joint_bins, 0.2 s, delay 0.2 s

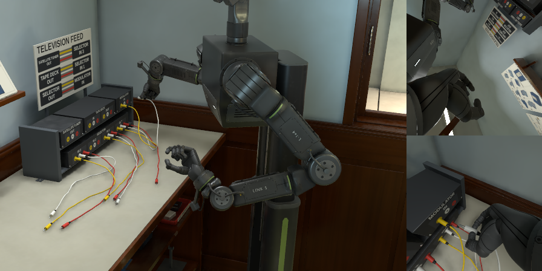R joints -34 49 54 83 43 -70 90, 265 -728 181, 55 11 -83, -36 -86 -36, 2, tips 15 28 90, 15 46 92, 6 37 54, -9 36 49, -18 34 44. L joints -49 10 1 126 -24 59 -43, 285 155 292, 91 3 41, 17 89 -43, 11, tips 14 -23 91, 14 -56 92, 6 -37 63, -8 -34 56, -18 -33 50. Torso joints 843. Base. Camera 481 1547 892, -20 -91 -36, -98 20 3

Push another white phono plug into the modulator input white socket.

144 131 110 110 125 137 129 1 128 128 128 128 128 128 128 128 128 128 128 128 128 128 128 128 128 128 128 128 128 128 33 128 128 128 128 128 128 128 128 128 128 128 128 128 128 128 128 128 128 128
